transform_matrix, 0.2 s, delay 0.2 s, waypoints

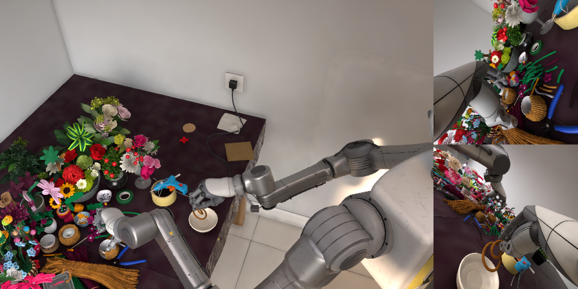R 517 372 110, 26 51 -82, 24 79 57, 0, tips 18 44 133, 25 58 135, 6 57 134, -11 47 60. L 538 673 111, 16 46 -87, -98 -4 -21, 78, tips 11 -4 134, 26 -98 135, 7 -98 135, -11 -43 72. Camera -210 648 1176, 64 -30 -71, -42 -91 0
right matrix: -0.935 0.242 0.261 0.517 0.346 0.789 0.508 0.372 -0.083 0.565 -0.821 0.110; gripper: 0.000; thumb: 0.018 0.044 0.133; index: 0.025 0.058 0.135; middle: 0.006 0.057 0.134; ring: -0.011 0.047 0.060
left matrix: 0.132 -0.978 0.164 0.538 -0.888 -0.044 0.457 0.673 -0.440 -0.206 -0.874 0.111; gripper: 0.078; thumb: 0.011 -0.004 0.134; index: 0.026 -0.098 0.135; middle: 0.007 -0.098 0.135; ring: -0.011 -0.043 0.072

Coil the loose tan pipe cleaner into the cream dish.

right matrix: -0.935 0.242 0.260 0.517 0.345 0.789 0.508 0.372 -0.082 0.565 -0.821 0.109; thumb: 0.018 0.055 0.129; index: 0.024 0.053 0.132; middle: 0.007 0.054 0.132
left matrix: 0.164 -0.980 0.112 0.539 -0.931 -0.117 0.345 0.686 -0.325 -0.161 -0.932 0.103
